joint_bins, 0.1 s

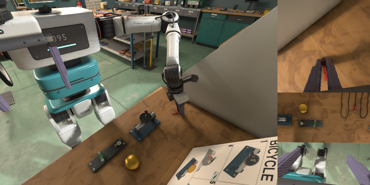R joints 125 35 -91 109 -56 98 -104, 353 -118 318, 0 0 -100, 0 -100 0, 128. L joints 98 57 -121 103 -111 74 -62, 476 389 17, 14 31 -94, 91 -41 0, 13. Torso joints 366. Base. Camera 715 -71 529, -62 47 -63, 61 79 -1

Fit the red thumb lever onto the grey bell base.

128 128 128 128 128 128 128 255 132 125 132 130 135 139 142 16 128 128 128 128
